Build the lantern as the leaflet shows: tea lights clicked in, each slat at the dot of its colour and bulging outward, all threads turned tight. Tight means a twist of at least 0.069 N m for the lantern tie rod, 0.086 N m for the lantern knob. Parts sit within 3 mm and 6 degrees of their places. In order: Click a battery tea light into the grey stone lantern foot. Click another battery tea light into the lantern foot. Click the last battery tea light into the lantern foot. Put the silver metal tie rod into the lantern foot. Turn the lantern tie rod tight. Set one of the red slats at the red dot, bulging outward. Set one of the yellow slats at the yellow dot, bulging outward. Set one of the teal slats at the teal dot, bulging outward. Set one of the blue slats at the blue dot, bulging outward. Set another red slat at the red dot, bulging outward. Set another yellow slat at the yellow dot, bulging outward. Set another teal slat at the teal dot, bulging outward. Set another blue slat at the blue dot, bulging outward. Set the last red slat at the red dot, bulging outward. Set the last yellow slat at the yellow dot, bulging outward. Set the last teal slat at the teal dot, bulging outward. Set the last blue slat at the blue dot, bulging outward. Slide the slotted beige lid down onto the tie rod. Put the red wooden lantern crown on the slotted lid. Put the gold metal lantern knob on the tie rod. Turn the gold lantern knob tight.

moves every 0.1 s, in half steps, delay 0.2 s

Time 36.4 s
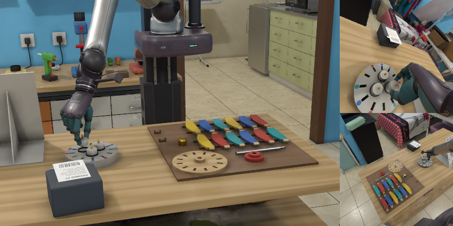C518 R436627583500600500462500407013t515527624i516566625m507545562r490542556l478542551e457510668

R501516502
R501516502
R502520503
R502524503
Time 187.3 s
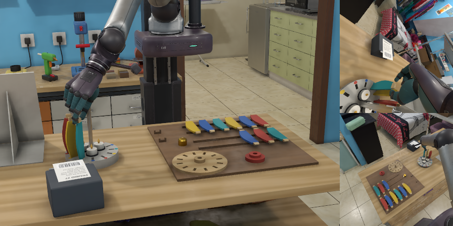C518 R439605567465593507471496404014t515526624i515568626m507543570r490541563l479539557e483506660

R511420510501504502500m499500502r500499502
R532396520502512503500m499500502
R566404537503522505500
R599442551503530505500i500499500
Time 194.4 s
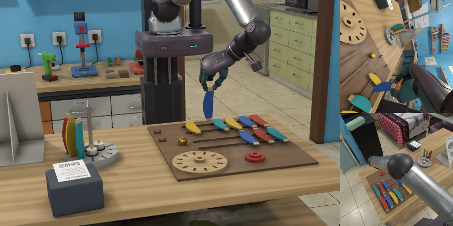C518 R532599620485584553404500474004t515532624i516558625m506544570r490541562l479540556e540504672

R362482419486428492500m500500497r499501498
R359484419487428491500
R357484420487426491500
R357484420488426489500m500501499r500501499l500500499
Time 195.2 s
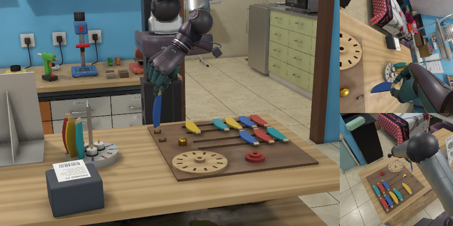C518 R491595594465591524445501416003t515533624i516557625m506545565r490542558l478541553e520489674

R362486424493430485500
R365486425495434484500e287528500
R369490427496438486500e276554509
R380498434494444487500e288578513
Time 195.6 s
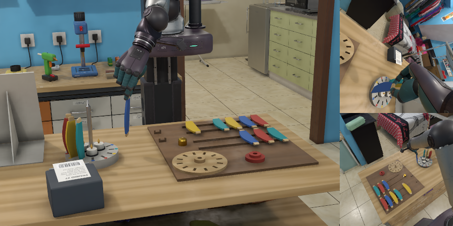C518 R469593580466594508482502402003t515533624i516557625m506545565r490542558l478541552e498487672

R399516445495458489500t502507498e324592509
R426526462495472492500
R458522479
R481512493
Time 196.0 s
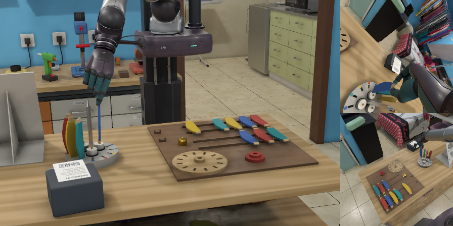C518 R449594568472596497515502401003t516533624i516557625m506545565r490542558l478541552e460500672

hold
hold
hold
R501498502t500506499
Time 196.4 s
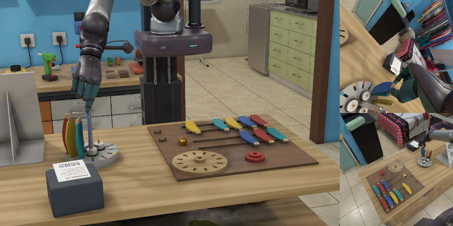C518 R445597566474596495519500402003t516533624i516558625m506545565r490542558l478541552e457504672

hold
R504498502
R507498503
hold
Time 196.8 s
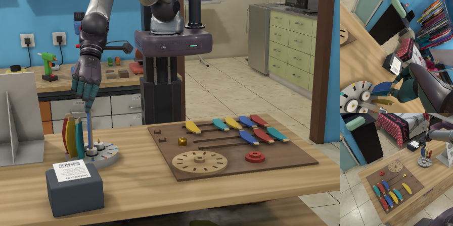C518 R445597566474596495519500402005t516532624i516558626m506545565r490542558l478541552e456504673

hold
hold
hold
R502512506496496498500
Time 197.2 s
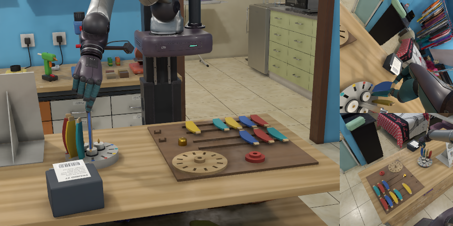C518 R446597566474596495519500402005t516531625i516558626m506545565r490542558l478541552e457503672

R501524509493494493500
R501526509
hold
hold
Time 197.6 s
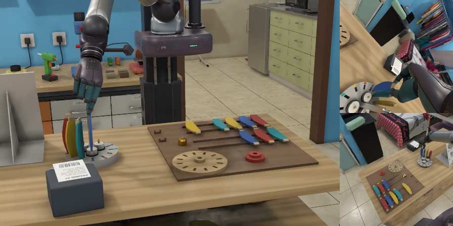C518 R446600566476597492521497402005t516531625i516558626m506545565r490542558l478541552e454505673

hold
hold
R499498503
R499500503
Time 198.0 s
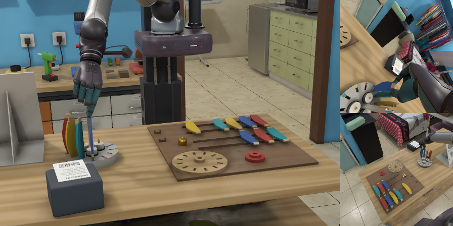C518 R446600566477597491522496402005t516531625i516558626m506545565r490542558l478541552e453506673

R499502503502500499500
R499504503t500508497
R501506502
R501508502
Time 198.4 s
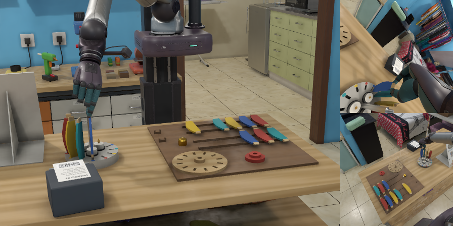C518 R446601566478597492522497402005t516532624i516558626m506545565r490542558l478541552e453506673

R502510503
R502512503
R502512503
R502516503
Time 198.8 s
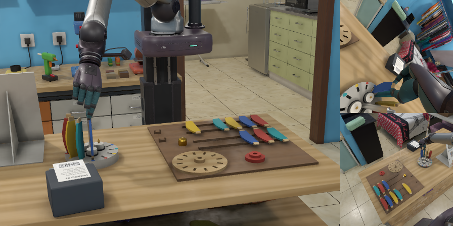C518 R446602566478597492522497402005t515532624i516558626m506545565r490542558l478541552e452507673

R499496503
R500496504
hold
hold
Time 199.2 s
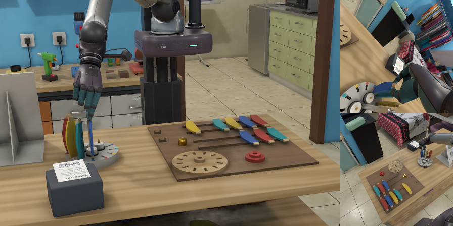C518 R446603566478597492522497402004t515532623i516559626m506545565r490542558l478541552e453508673

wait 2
R501494502
R501490502
R501488502
R501486502
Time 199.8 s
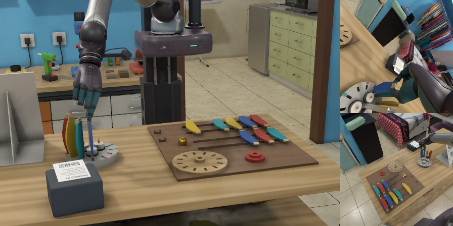C518 R446602566478597492522497402005t515532623i516559626m506545565r490542558l478541552e453507673

hold
hold
hold
hold
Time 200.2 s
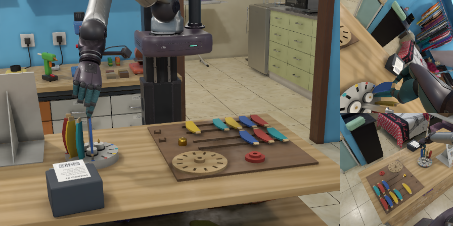C518 R446601566478597492522497402005t515532623i516559626m506545565r490542558l478541552e453506673

R500498504494502499500
R502500506489504498500
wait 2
R502498503497500499500
Rt502507499
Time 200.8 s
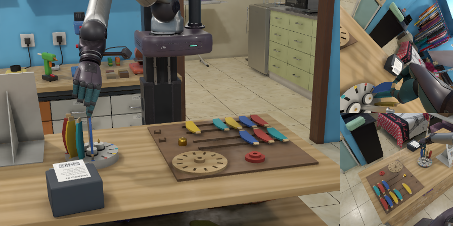C518 R446601567479597488520493402005t515532623i516559626m506545565r490542558l478541552e453505674

hold
hold
hold
hold
